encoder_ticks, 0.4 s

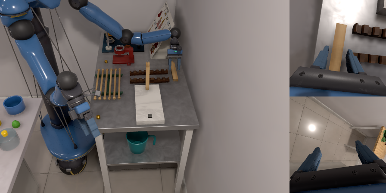R joints 23 38 106 0 -106 90, 639 -459 234, 57 -25 -78, 72 -32 62, 94. L joints 24 45 59 28 -100 101, 679 363 44, 22 -41 -88, -88 -48 0, 48. Torso joints 570. Base. Camera 1102 -927 989, -33 67 -67, 89 45 1
2315,2486,3249,2045,846,3074,94,2316,2557,2717,2372,915,3200,48,570,0,0,2048

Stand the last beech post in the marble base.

2315,2486,3249,2045,846,3073,94,2305,2553,2673,2367,963,3187,48,570,0,0,2048
